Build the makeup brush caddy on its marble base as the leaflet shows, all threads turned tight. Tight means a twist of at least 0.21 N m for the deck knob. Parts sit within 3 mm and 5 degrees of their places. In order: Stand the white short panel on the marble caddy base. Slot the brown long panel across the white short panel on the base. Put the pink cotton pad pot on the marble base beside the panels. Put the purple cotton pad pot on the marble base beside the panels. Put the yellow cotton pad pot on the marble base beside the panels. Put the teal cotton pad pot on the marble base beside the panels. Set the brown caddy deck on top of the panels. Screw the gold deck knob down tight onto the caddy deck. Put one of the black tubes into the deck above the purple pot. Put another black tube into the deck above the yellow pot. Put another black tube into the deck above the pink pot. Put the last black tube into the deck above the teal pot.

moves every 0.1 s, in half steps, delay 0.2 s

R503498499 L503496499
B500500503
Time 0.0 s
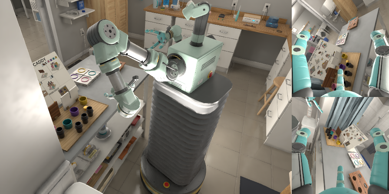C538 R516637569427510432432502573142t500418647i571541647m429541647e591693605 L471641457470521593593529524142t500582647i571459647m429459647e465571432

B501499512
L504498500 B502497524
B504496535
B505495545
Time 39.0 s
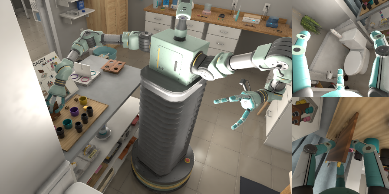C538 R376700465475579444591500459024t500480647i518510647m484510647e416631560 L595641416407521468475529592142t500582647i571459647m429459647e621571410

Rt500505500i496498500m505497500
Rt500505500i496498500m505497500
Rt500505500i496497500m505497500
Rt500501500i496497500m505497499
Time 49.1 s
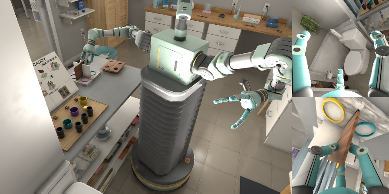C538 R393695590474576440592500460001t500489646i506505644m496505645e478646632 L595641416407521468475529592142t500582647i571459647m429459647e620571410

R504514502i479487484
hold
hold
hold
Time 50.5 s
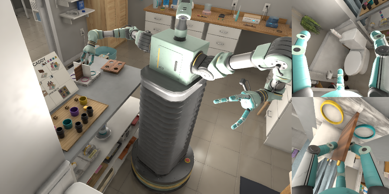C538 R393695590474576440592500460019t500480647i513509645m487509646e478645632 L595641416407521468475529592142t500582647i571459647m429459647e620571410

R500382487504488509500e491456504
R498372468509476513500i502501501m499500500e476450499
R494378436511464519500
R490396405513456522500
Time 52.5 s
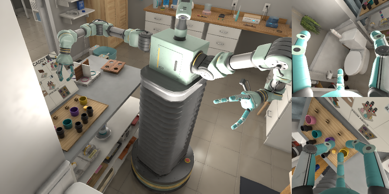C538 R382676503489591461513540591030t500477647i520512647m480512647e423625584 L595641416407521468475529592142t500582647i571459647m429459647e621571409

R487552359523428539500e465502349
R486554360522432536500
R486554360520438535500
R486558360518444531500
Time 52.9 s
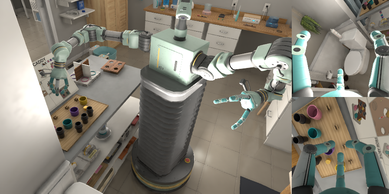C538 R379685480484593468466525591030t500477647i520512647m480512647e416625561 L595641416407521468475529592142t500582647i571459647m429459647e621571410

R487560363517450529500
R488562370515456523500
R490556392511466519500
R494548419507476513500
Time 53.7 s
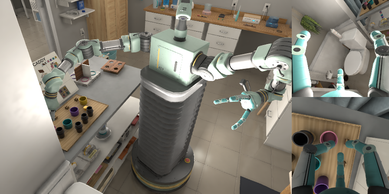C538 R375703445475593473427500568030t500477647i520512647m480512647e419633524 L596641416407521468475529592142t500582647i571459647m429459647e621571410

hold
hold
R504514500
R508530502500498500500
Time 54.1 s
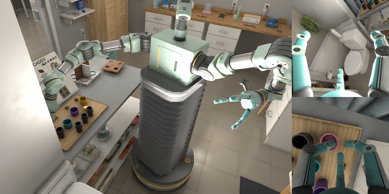C538 R375703444475593472426500568030t500477647i520512647m480512647e419633524 L596641416407521468475529592142t500582647i571459647m429459647e621571410

R508544502
R505546503
R503532504
hold
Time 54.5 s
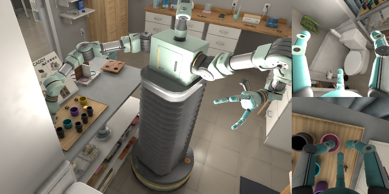C538 R376708444475593472426500567030t500477647i520512647m480512647e419636523 L596641416407521468475529592142t500582647i571459647m429459647e621571410

R501504503
hold
hold
hold
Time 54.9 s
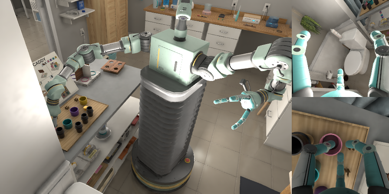C538 R376711444475593472426500567030t500477647i520512647m480512647e419638523 L596641416407521469475529592142t500582647i571459647m429459647e621571410

hold
hold
R500498504
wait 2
Rt500505500i496497500m504497500
hold
Rt500505500i495497500m504497500
Rt500505500i495497500m505497500
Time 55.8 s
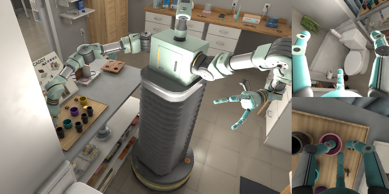C538 R376712444475593472426500567024t500481647i517510647m482510647e419638523 L596641416407521468475529592142t500582647i571459647m429459647e621571410

Rt500505500i495498500
Rt500505500i495497500m505497500
Rt500505500i495497500m505497500
Rt500505500i495497500m505497500
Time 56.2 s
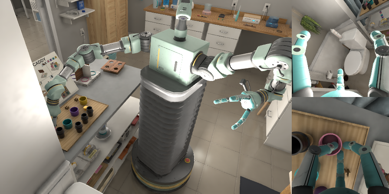C538 R376712444475593472426500567012t500486647i512507647m487507647e419638523 L596641416407521468475529592142t500582647i571459647m429459647e621571410

Rt500505500i495497500m505497500
Rt500501500i495497500m505497500
Rt500503498i496498497m504498497
Rt500506496i493495495m507496495
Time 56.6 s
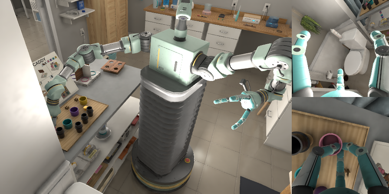C538 R376711444475593472426500567003t500490648i508505648m492505648e419638523 L596641416407521468475529592142t500582647i571459647m429459647e621571410

Rt500509495i491494493m508494493
Rm508494495
Rm507494495
R501494503i493494495
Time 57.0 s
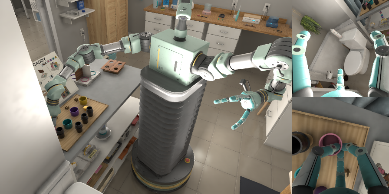C538 R376712444475593472426500567000t500491646i506504646m493504646e419638523 L596641416407521468475529592142t500582647i571459647m429459647e621571410

R503480504500502500500
R503454508500504500500
R507432526500514500500
R513420558498526499500
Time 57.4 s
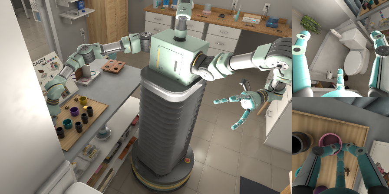C538 R376709444475593473426500568000t500491646i506504646m493504646e419636523 L596641416407521468475529592142t500582647i571459647m429459647e621571410

R522424594498542499500
R528436622498554499500
R533452638498566499500i493493495m506494496
R534468645498576499500
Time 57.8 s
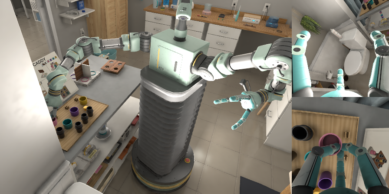C538 R379697459469593478444501583000t500491646i506504646m493504646e416628536 L596641416407521469475529592142t500582647i571459647m429459647e621571410

R535478648496586498500
R535484648496592498500
R534488650496598498500
R534490650496602498500
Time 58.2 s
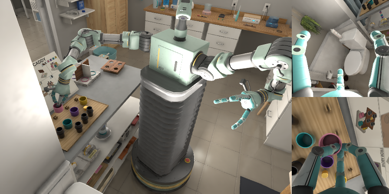C538 R384693483463593492487503599000t500491646i506504646m493504646e415624554 L595641416407521469475529592142t500582647i571459647m429459647e621571410

R534496650496604498500
R532498649496606498500
R532500649498606499500
R532502649498604499500
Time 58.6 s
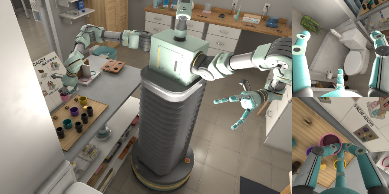C538 R389693504464593509536505593000t500491646i506504646m493504646e417624568 L595641416407521468475529592142t500582647i571459647m429459647e621571410

R532504649498602499500i494493495m505493496
R531508651496598498500
R531510651496592498500
R531514651498586499500
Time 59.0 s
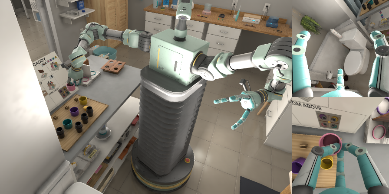C538 R394694528475593525581506559000t500491646i506504646m493504646e422625582 L595641416407521469475529592142t500582647i571459647m429459647e621571410

R532518649498578499500
R531526646498568499500
R528532629498554499500
R522538601498540499500
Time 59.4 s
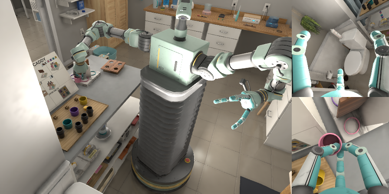C538 R399697552488594532598506518000t500491646i506504646m493504646e430627598 L595641416407521469475529592142t500582647i571459647m429459647e621571410

R516534569500526500500
R510522537
R505510516
Rt500509496i495493496m504494497
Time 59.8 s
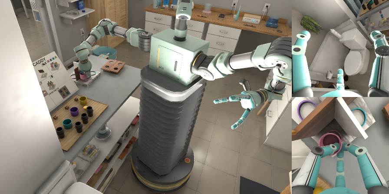C538 R402703566495594533600506500000t500491646i506504646m493504646e437627606 L595641416407521468475529592142t500582647i571459647m429459647e621571410

hold
hold
hold
R503500499503500499500
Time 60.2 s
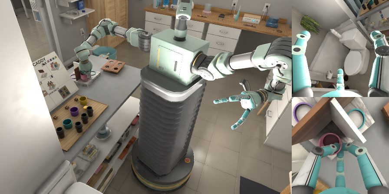C538 R402703566495594533600506499001t500491647i507503646m493504646e437627606 L595641416407521468475529592142t500582647i571459647m429459647e621571410

R504502497504500500500
R505506496
R504508497
R503510499502500501500
R502510501
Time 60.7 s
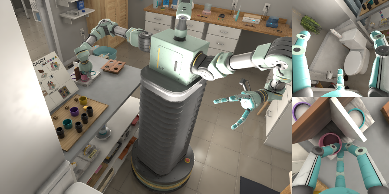C538 R403704566495594535600506499001t500491647i507503646m493504646e436628605 L595641416407521468475529592142t500582647i571459647m429459647e621571410

R502510501
R502510501
R503510499
R502510501
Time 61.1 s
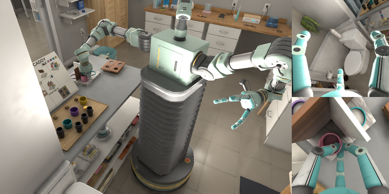C538 R403706566495593535600506499001t500491647i507503646m493504646e435628604 L595641416407521468475529592142t500582647i571459647m429459647e621571410

hold
R502502501
hold
hold
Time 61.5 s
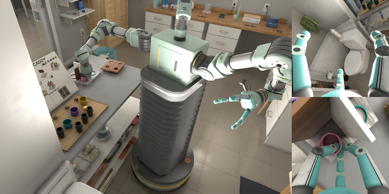C538 R403707566495593535600506499000t500491647i507503646m493504646e435628604 L595641416407521468475529592142t500582647i571459647m429459647e621571410

Rt500507496i497495497m502495498
R502498501t500502499i499498499m501498499
R502496501t500499500i501500500m499500500
Rt500498500i502501500m498501500
R501492503t500497500i503502500m497502500
R502486501t500496500i504502500m496502500
R502466501t500493499i507504500m493504500
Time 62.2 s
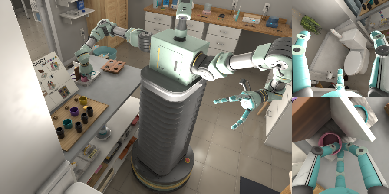C538 R403707566495593535600506499005t500488647i509505646m491505646e435628604 L595641416407521468475529592142t500582647i571459647m429459647e621571410

R501444498498498499500t500495500
R501424485497484496500m496502501
R499414463493466492500m498501501
R497424431489444486500
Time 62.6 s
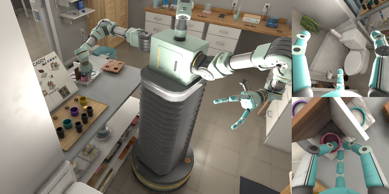C538 R403702565495594535600506500018t500482646i514508646m486508646e436627606 L595641416407521468475529592142t500582647i571459647m429459647e621571410

R494442402486426484500
R493464386486412484500
R494482385485404486500
R496494390486400488500e470492453 Le498500499
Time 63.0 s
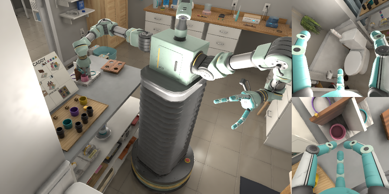C538 R402691554492596527595500530020t500482647i515509646m485509647e433626601 L595641416407521468475529592142t500582647i571459647m429459647e621571410

R495500394484398492500
R495504399485396495500
R495506403487396500500
R495510403489398503500
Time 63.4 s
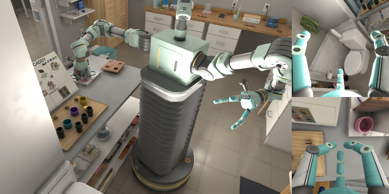C538 R400690536487598513565499576020t500482647i515509646m485509647e428625594 L595641416407521468475529592142t500582647i571459647m429459647e621571410

R495512403489398508500
R496516402490398511500
R495518399491398513500
R495520396494398517500
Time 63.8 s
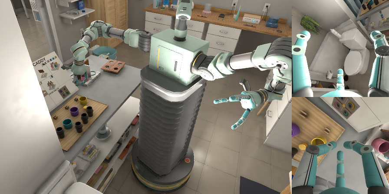C538 R399692519482598498514504599020t500482647i515509646m485509647e425626588 L595641416407521468475529592142t500582647i571459647m429459647e621571410

R493524391494400521500
R495528383494406524500e473506430
R496534381496414525500
R495534396496432521500
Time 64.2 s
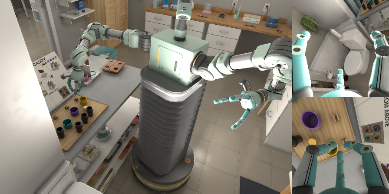C538 R398696502478596483459506591020t500482647i516509646m485509647e421627579 L595641416407521468475529592142t500582647i571459647m429459647e621571410

R495534421499452515500
R499524454497472510500
R500512478
hold
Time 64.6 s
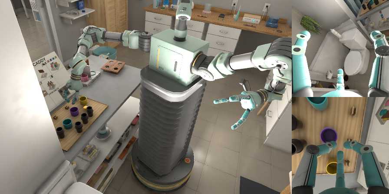C538 R396702485475593473427501569020t500482647i516509646m485509647e418629568 L595641416407521468475529592142t500582647i571459647m429459647e621571410

hold
hold
hold
R501514503
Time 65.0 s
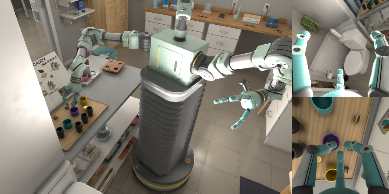C538 R396703483475593472426500567020t500482647i515509646m485509647e418629568 L596641416407521468475529592142t500582647i571459647m429459647e621571410

R501532503500502500500
R501544503
R501546503
R501532503
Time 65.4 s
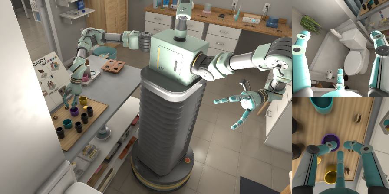C538 R396707484475593472426500567020t500482647i515509646m485509647e417631567 L595641416407521468475529592142t500582647i571459647m429459647e621571410

hold
R502504501500500500500
hold
hold
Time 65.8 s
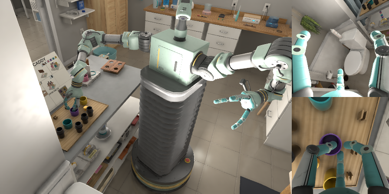C538 R396711484475593472426500568020t500482647i515509646m485509647e417633566 L595641416407521468475529592142t500582647i571459647m429459647e621571410

hold
Rt500506500i496498501m505497500
hold
Rt500506500i496498500m505497500
Rt500506500i495497500m505497500
Rt500506500i495497500m505497500
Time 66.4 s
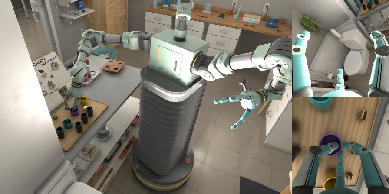C538 R396711484475593472426500568011t500487647i512507647m489506647e417633566 L595641416407521468475529592142t500582647i571459647m429459647e621571410

Rt500506500i495497500m505497500
Rt500502499i498499499m502499499
Rt500505497i494496496m506496496
Rt500508495i491494493m510493493
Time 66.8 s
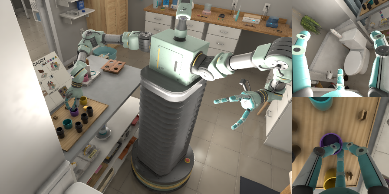C538 R396711484475593472426500568004t500491648i509506648m492505648e417633566 L596641416407521468475529592142t500582647i571459647m429459647e621571410

Rt500509495i491494494
hold
R502496501i494494496m506493495
R501484503i495493497
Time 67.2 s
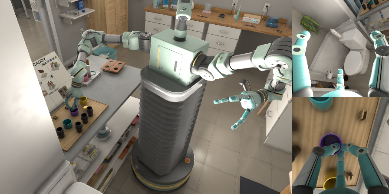C538 R396711484475593472426500568000t500492647i506505645m495505646e417633566 L595641416407521468475529592142t500582647i571459647m429459647e621571410

R501466507
R495446522
R487432547500498500500i496493496m504492496
R480424575
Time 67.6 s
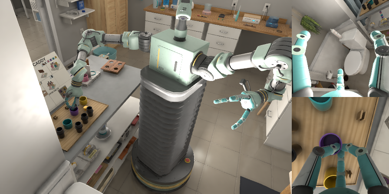C538 R396708484475593472426500568000t500491647i505505646m495505645e418631568 L595641416407521468475529592142t500582647i571459647m429459647e621571410

R472420598501496498500
R470420612501494498500
R466420620502494496500
R465422621500492496500i497494497m503492497
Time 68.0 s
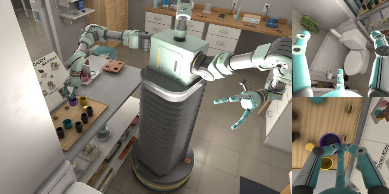C538 R392696498476593472425500566000t500491647i505504645m495504645e422627582 L595641416407521469475529592142t500582647i571459647m429459647e621571410

R464424623500492496500
R465428626499492497500
R465428626501490498500
R464432628501490498500
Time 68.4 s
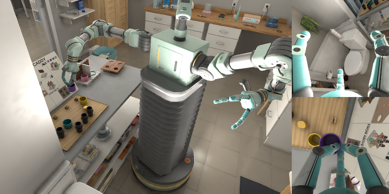C538 R386684517479593471423502563000t500491647i506504645m495504646e430625597 L595641416407521468475529592142t500582647i571459647m429459647e621571410

R463436629502490496500t500510495i498494498
R462442631500490496500
R463446634500490496500
R462456636
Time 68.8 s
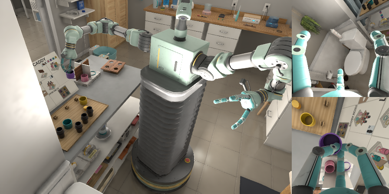C538 R380674538482594471419503559000t500491647i506504646m495504646e438626607 L595641416407521468475529592142t500582647i571459647m429459647e621571410

R463468638501492498500e524506523
R463490638501492498500e520506517
R463516634501492498500e515508514
R467550618501492498500e511506510
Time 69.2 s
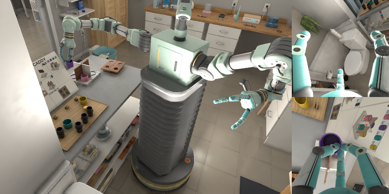C538 R374668560485594470417505555000t500491647i506504646m495504646e442627612 L595641416407521469475529592142t500582647i571459647m429459647e621571410

R474586595e508510506
R484606566503494499500e504512502
R492610538
R497602519
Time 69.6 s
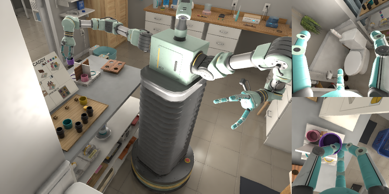C538 R369680576488594469415506552000t500491647i506504646m495504646e444628614 L595641416407521469475529592142t500582647i571459647m429459647e621571410

R501590507
R503580504
R504570502
R504554502
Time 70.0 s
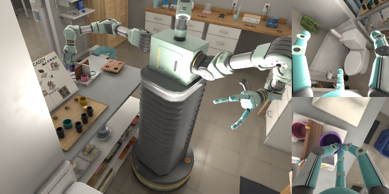C538 R368697578488595470414505551000t500491647i506504646m495504646e443629613 L595641416407521469475529592142t500582647i571459647m429459647e621571410

hold
R504512502
hold
hold
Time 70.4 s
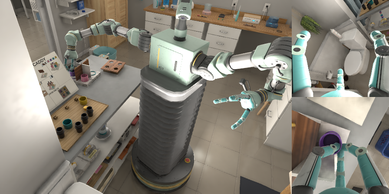C538 R368703579488595470414505551000t500491647i506504646m495504646e442630612 L595641416407521468475529592142t500582647i571459647m429459647e621571410

R502496501
hold
R500498500497500501500
R500500500495500502500
R502504501
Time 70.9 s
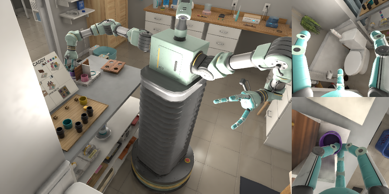C538 R368703579488594469414505551000t500491647i506504646m495504646e442630612 L595641416407521468475529592142t500582647i571459647m429459647e621571410

R502506501
R504508502
R502508501
R502508501
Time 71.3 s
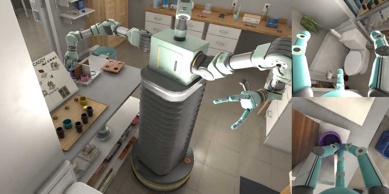C538 R368704579487594468414506551000t500491647i506504646m495504646e442630612 L595641416407521468475529592142t500582647i571459647m429459647e621571410

R503510499
R503510499
R502508501
R502504501t500511494i498493497m502492497
